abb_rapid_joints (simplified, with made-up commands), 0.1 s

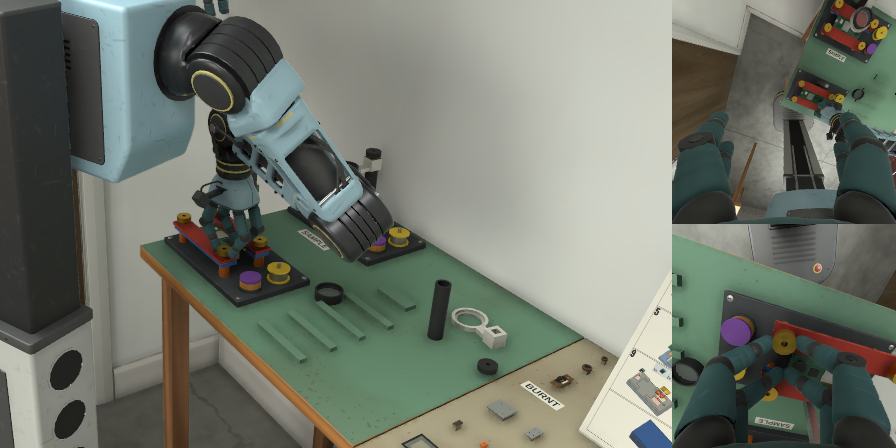R joints 26 31 -65 122 -143 102 167, 301 -74 66, 0 0 -100, 8 100 0, 19, tips 19 -17 131, 19 18 131, -19 6 127, -19 -7 127. L joints 128 36 -97 104 -57 97 -22, 397 108 438, 0 0 -100, 0 -100 0, 112, tips 19 66 131, 19 -66 131, -19 -66 131, -19 66 131. Torso joints 756. Base. Camera -737 -825 759, 79 42 -45, 50 -86 8
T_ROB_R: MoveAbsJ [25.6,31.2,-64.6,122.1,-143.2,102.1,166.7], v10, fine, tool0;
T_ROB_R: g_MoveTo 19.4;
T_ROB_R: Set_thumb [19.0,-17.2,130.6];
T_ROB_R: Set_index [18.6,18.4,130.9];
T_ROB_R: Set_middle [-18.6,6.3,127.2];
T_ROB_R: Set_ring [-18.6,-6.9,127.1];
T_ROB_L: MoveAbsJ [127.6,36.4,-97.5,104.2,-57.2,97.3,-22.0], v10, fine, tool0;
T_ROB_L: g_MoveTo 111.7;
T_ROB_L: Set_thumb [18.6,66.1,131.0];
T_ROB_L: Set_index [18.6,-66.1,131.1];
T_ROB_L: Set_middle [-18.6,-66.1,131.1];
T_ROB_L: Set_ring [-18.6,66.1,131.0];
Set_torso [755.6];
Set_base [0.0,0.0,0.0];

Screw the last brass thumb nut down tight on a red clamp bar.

T_ROB_R: MoveAbsJ [25.6,31.3,-64.7,122.1,-143.1,102.0,166.3], v10, fine, tool0;
T_ROB_R: g_MoveTo 5.8;
T_ROB_R: Set_thumb [19.0,-16.7,130.6];
T_ROB_R: Set_index [18.6,17.0,130.4];
T_ROB_L: MoveAbsJ [127.6,36.4,-97.5,104.2,-57.1,97.3,-22.0], v10, fine, tool0;
